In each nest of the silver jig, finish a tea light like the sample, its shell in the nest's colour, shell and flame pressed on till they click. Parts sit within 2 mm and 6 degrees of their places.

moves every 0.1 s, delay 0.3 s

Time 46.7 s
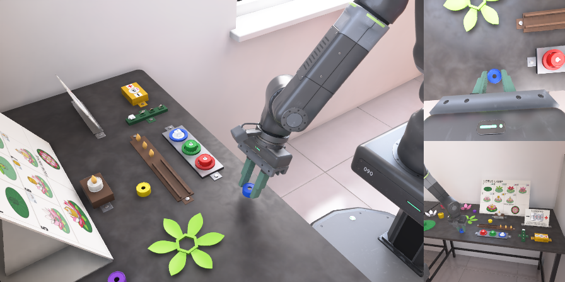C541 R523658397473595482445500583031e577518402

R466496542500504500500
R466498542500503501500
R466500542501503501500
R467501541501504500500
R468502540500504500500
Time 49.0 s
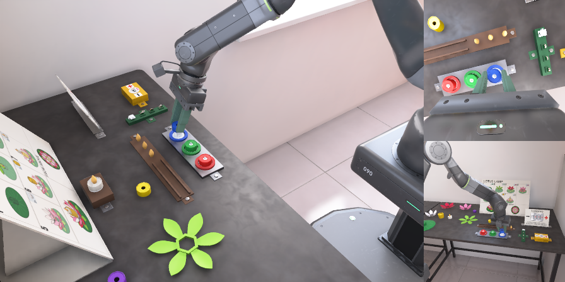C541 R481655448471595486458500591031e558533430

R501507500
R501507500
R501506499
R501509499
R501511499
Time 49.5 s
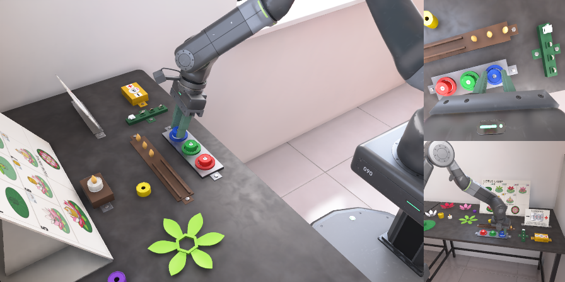C541 R481660449470595486458500591031e555535431

R501514499
hold
hold
hold
R501506499
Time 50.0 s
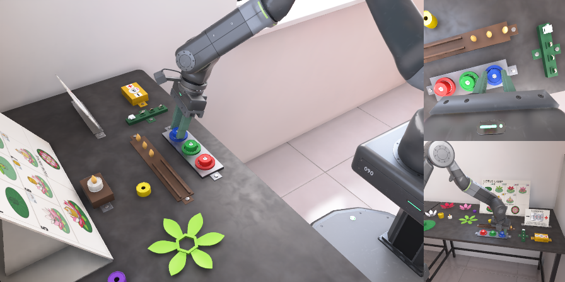C541 R481661449469594486458500591031e555536431

R501500499500500499510
R502499499
hold
hold
hold
R501498500
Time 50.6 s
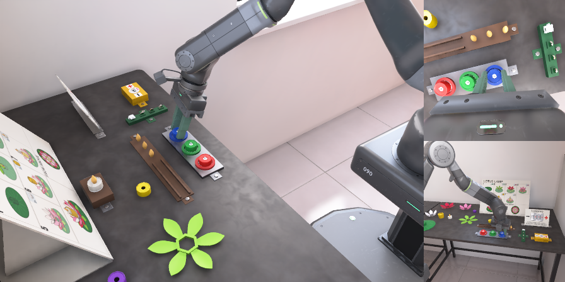C541 R481661448470594486458500591031e555536431

hold
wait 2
R499490500
R495482499500500500484
R479480497500499501500
R462484495499499502500
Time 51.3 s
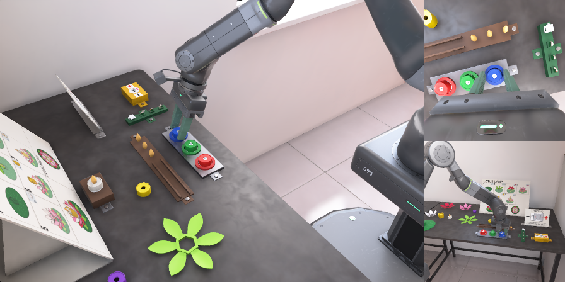C541 R481661448470594486458500591041e555536431

R457492495499499502500
R461498496499499502500
R470501497
R480502497500499502500
R491501498
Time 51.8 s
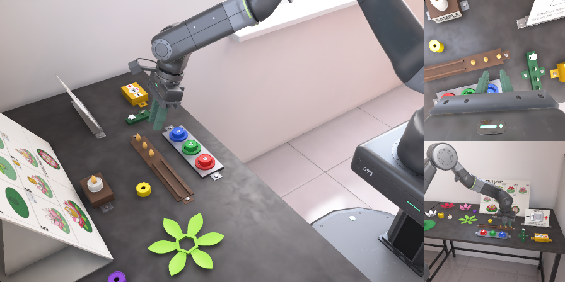C541 R465653447469594485456500590025e552538430

hold
R501499500
hold
R501500500
R500505499
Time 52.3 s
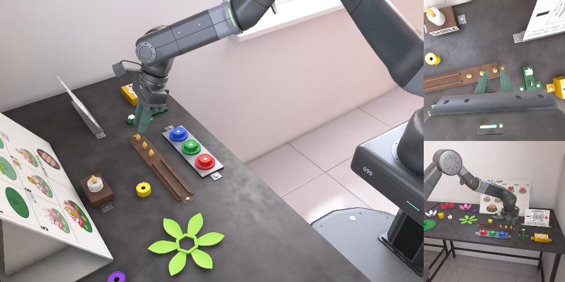C541 R457654446467593484455500589025e547544429

R498511498
R496515498
R497514498
R498511498
R499507499
R500503500
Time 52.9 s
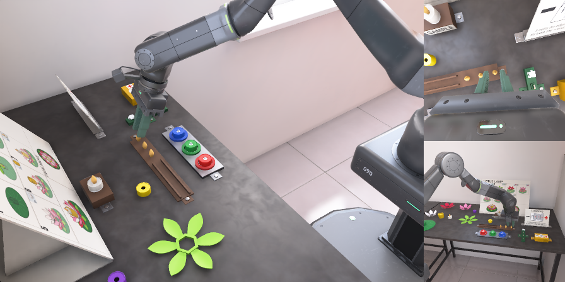C541 R456658446467593484455500589025e545548429

hold
hold
R501499500500500500475
hold
hold
hold
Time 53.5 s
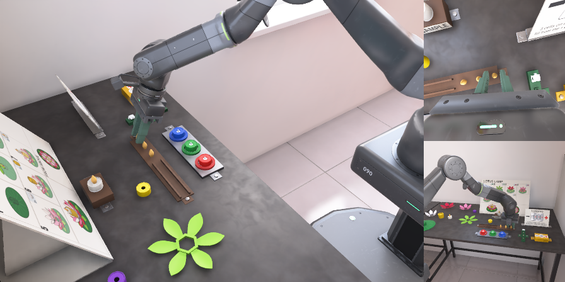C541 R455663445467593484455500589025e543550429

hold
hold
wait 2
R501490499
R505480500
R520476502500501500500
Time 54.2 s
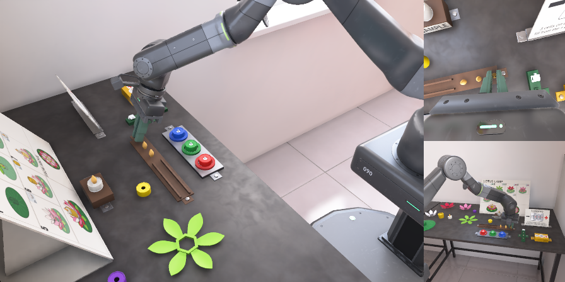C541 R455663445467593484455500589010e543550429

R536479503
R542487503500501500500
R540496503500501499500
R531501503
R521502502500501500500
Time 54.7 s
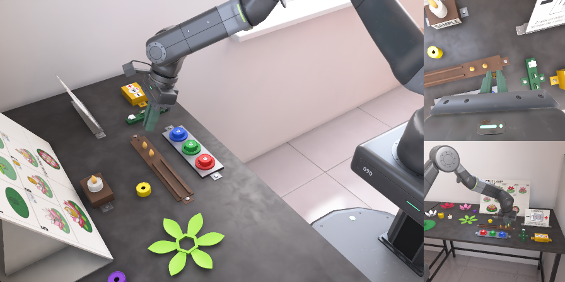C541 R465653446467593484456500590010e550541429

R511502501
R504500500
hold
hold
R506500501
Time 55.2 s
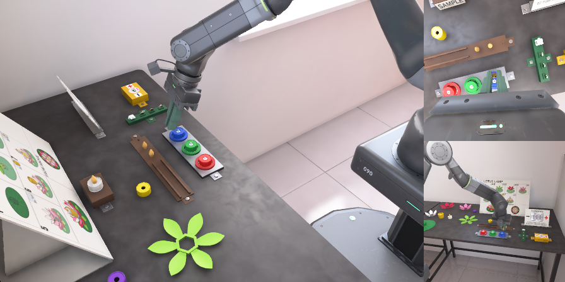C541 R477654447467593485458500591010e557533430

R511501503
R511502504
R509503503
R505504501
R502503500
R501503500
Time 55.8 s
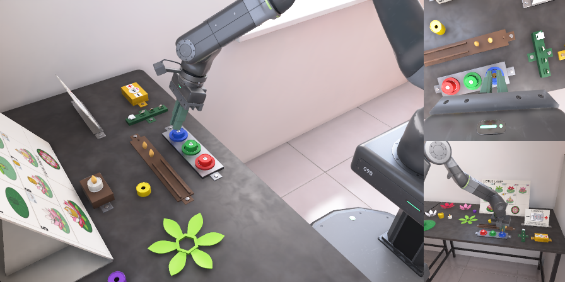C541 R480655448467593485458500591010e558532431

R501503500
hold
hold
hold
R501503500
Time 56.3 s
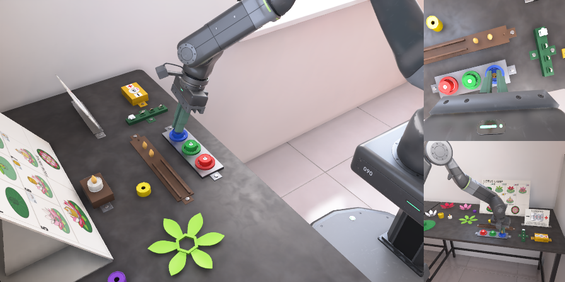C541 R481657449467593485458500591010e557533431

R501506499
R501509499
R501511499
R501511499
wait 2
R501505499
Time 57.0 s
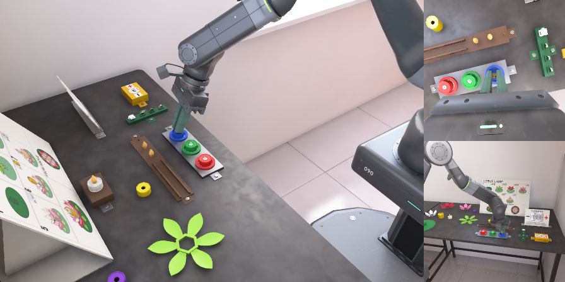C541 R481658449466593485458500591010e557534431

R501500499500500499513
R502499499
hold
hold
hold
hold
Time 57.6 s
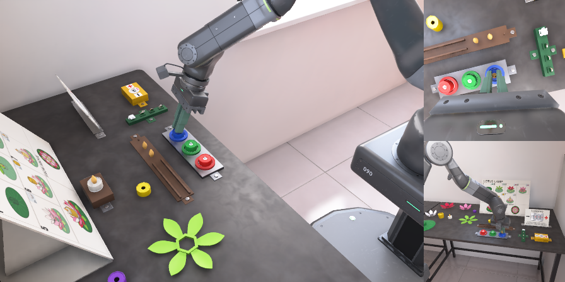C541 R481658449467593484458500591010e557533431

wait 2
R499491499
R495485497500499500503
R483486491500498500500
R470492484500496499500
R466498481500495499500
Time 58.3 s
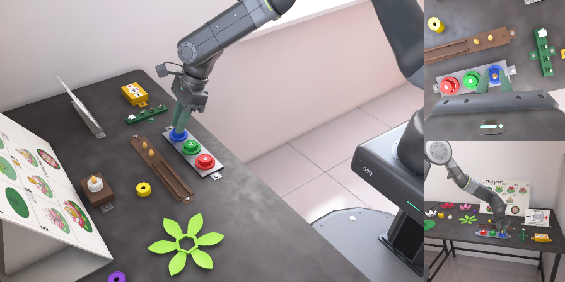C541 R480655448467593485458500591023e558533431

R470501483500496500500
R478502487500497500500
R486502491
R493501496500499501500
hold
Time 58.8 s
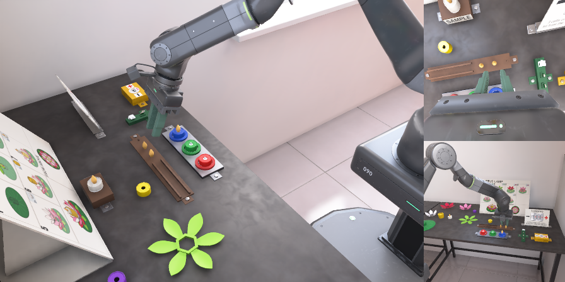C541 R465654440469594482452501587026e552538427

R501498500
hold
R500500499
R499505499
R498511498
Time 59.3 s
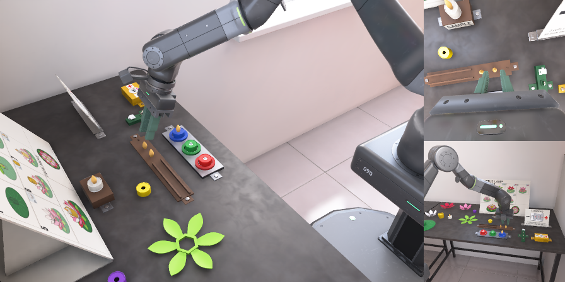C541 R462654439469593482450500587026e550541426

R497514497
R497515497
R498511498
R499508499
hold
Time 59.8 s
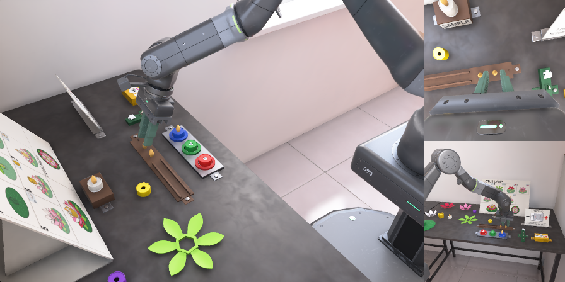C541 R461658438469593482450500587026e547544426

hold
R501498500501500500474
hold
R501499500500500500500
hold
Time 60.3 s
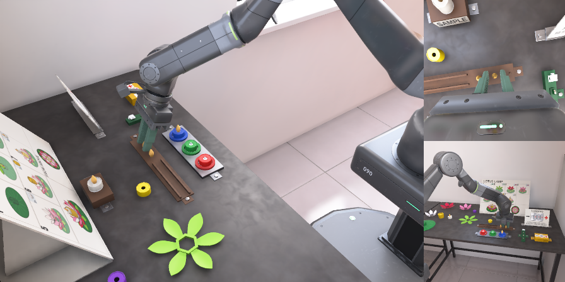C541 R460662437469593482450500587026e545547426

hold
hold
hold
hold
R501492499
R503484499
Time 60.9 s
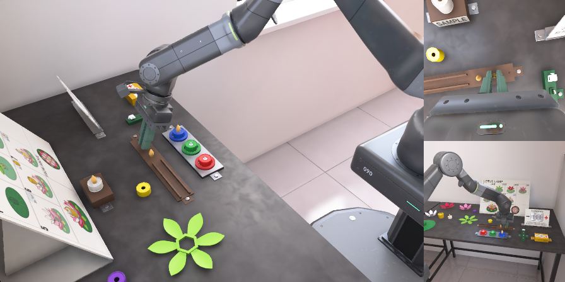C541 R460663438469594482450500587010e545547426

R514478498
R527478496
R537483494
R542492494
R539498494
R533501495
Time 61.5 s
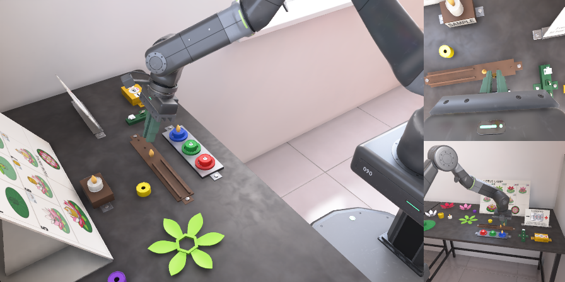C541 R465655437469593482450500587010e551539425

R525503496
R517503497
R508501499
R503499500
hold
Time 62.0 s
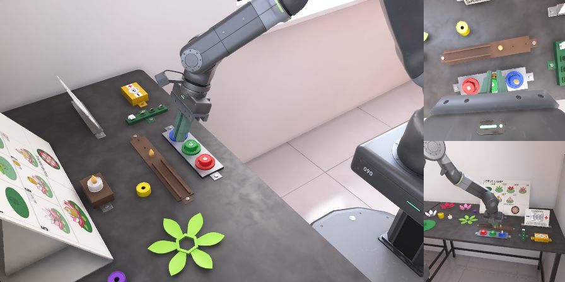C541 R484654434469593482450500587010e561529423

hold
R506500502
R511501504
R511502505
R508504504
R505504502
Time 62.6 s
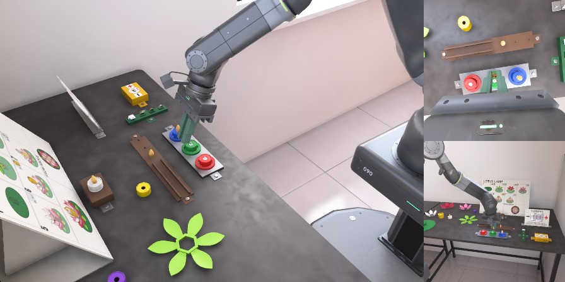C541 R487654434469594482450500587010e562528424

R503504500
R501504499
R501503499
R501501500
hold
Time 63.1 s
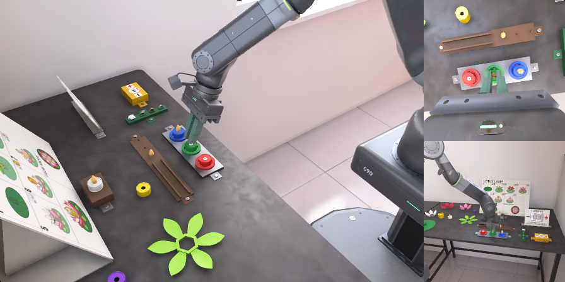C541 R490656436469594482450500587010e562528425

hold
R501503499
R501506499
R501509499
R501511499
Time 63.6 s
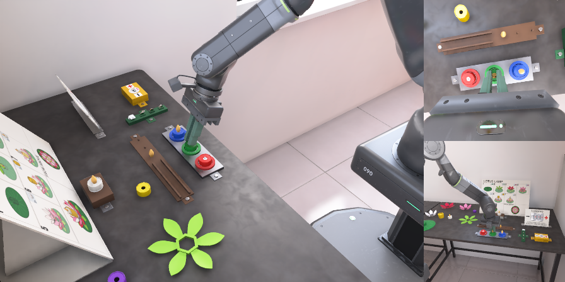C541 R490657436469594482450500587010e561529425

hold
hold
R501505499
R501500500500500499513
R501499500
hold
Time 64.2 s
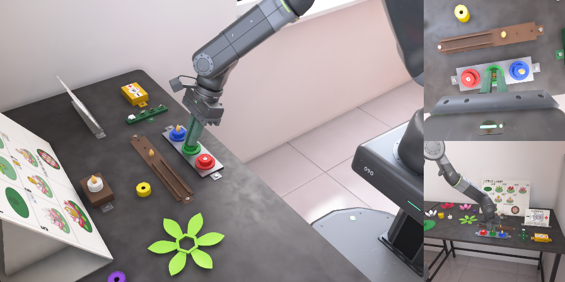C541 R490658436468593482450500587010e561529425

R501499499
hold
hold
hold
R500489500
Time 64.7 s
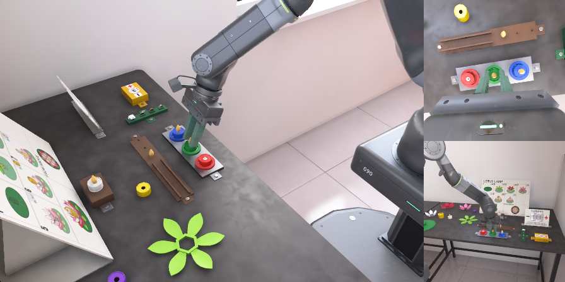C541 R490658436469593482450500587023e561529425

R496480499500500500503
R480478495500499500500
R463483492501497500500
R457495491501496500500
R461506492500496500500
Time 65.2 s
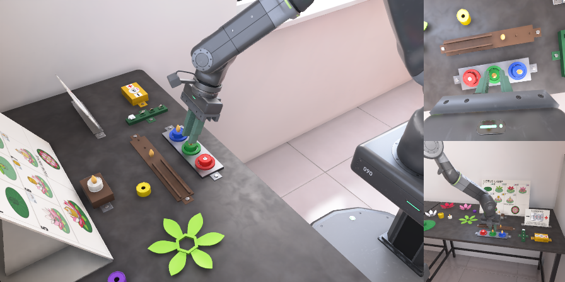C541 R489653435469593482450500587023e563527424

R472511494
R484510496500499500500
R493505498
hold
hold
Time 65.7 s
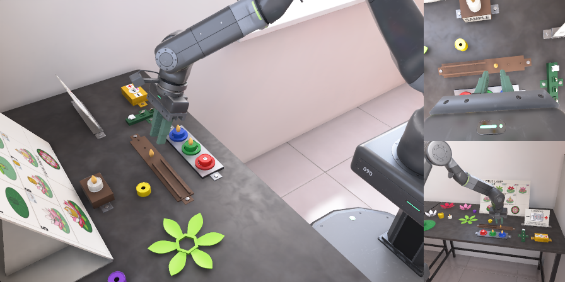C541 R470652432471594481445500584026e554536422

hold
R500505499
R498511498
R497515497
R497515497500499501500
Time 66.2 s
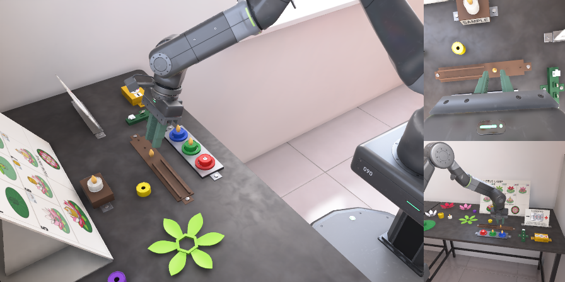C541 R467654431471594481445500583026e552538422

R498512498
R499507498
R500503499
hold
hold
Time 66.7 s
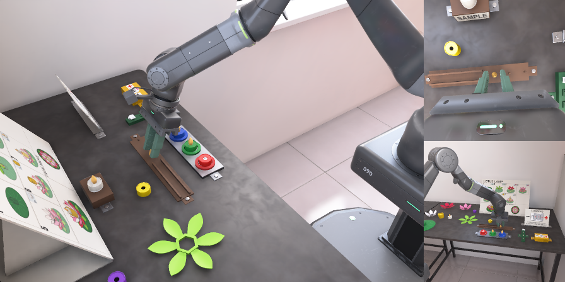C541 R465661430471594481444500583026e548543422

R501499500500500500474
hold
hold
hold
hold
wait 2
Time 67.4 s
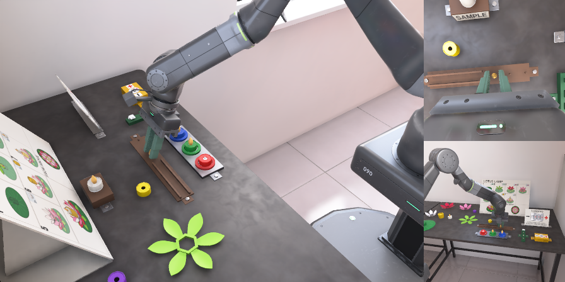C541 R465663430471594481444500583011e547543422

hold
R501490499
R504481498
R518477494
R533479490
R544485486
R548493485
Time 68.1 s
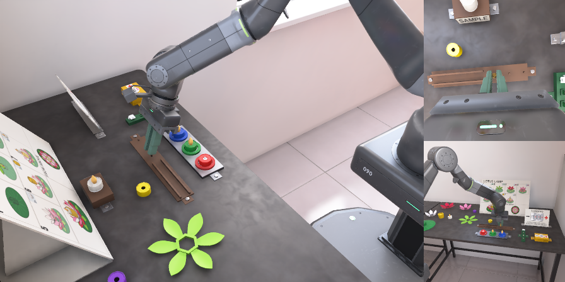C541 R465659430471594481444500583010e549541422

R544499487
R537502489
R527504491
R518503494
R510501497
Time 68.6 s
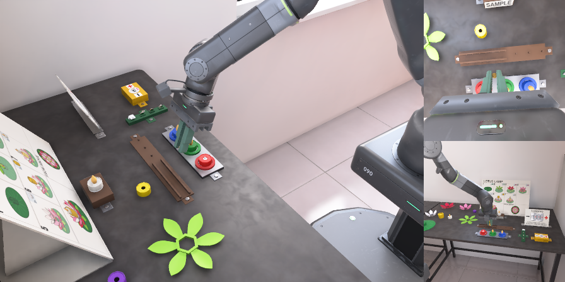C541 R487653423470594481444499583010e563527418

hold
hold
hold
R506500502
R510501505
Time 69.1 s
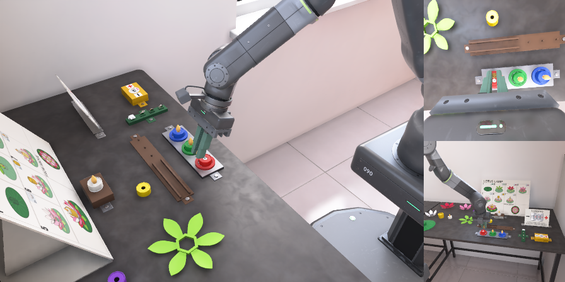C541 R495654420471594481444500583010e566524417

R510502505
R508504504
R505504502
R503504500
R501504499
R501503499
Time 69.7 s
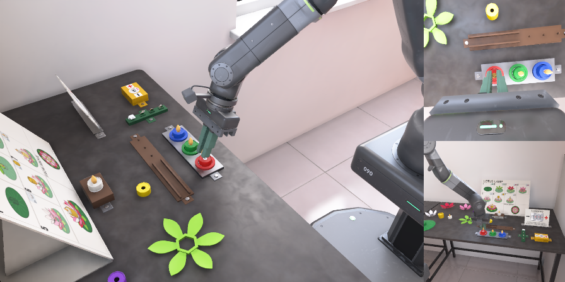C541 R499656422471594481444500583010e567524418

hold
hold
R501503500
R501506500
R501508500
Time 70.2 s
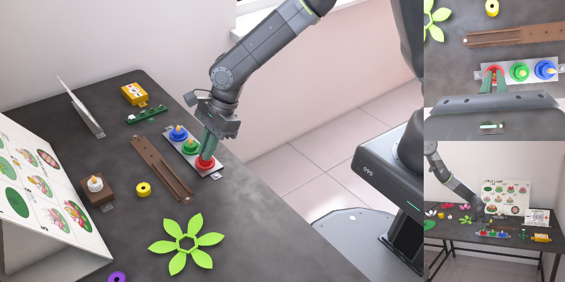C541 R499657422471594481444500583010e566525418

R501511500
R501512499
hold
hold
R501506500
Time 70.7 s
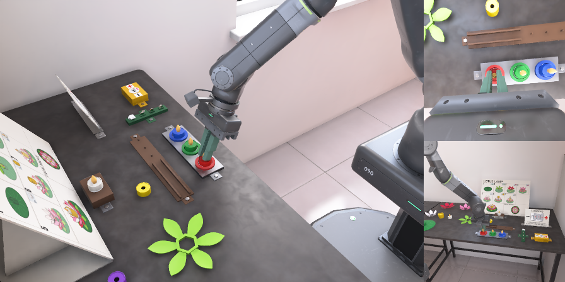C541 R499658422470593480444500583010e565525418

R501501500501500498513
R501499500
hold
hold
hold
hold
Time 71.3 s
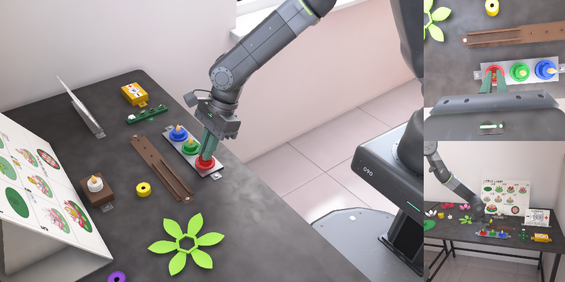C541 R499658422471594481444500583010e566525418

R502491500
R502481500500500500537
R502468503
R503461508
R506466517
R508478524
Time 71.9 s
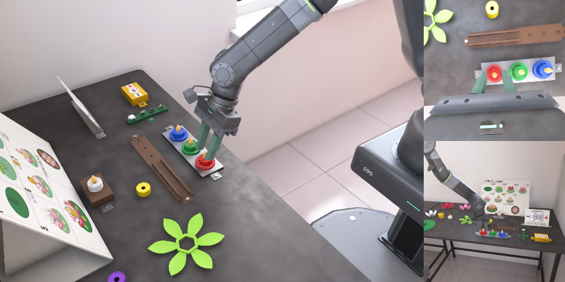C541 R499654422471594481444500583044e568523418

R506491523
R505499517
R503502509
hold
hold
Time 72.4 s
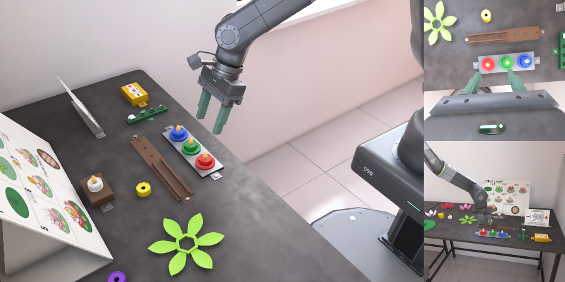C541 R502640431471594481444500583060e578516422

hold
hold
hold
hold
hold
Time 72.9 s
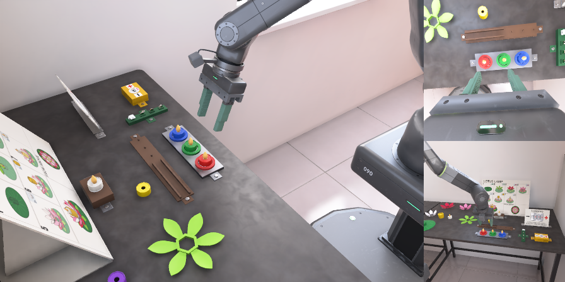C541 R502641434471594481444500583060e578516423

hold
hold
hold
hold
hold
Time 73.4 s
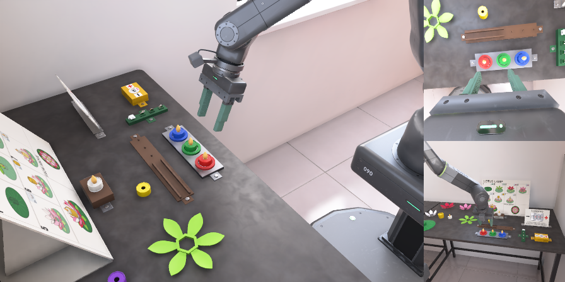C541 R502641434471594481444500583060e578516423

done
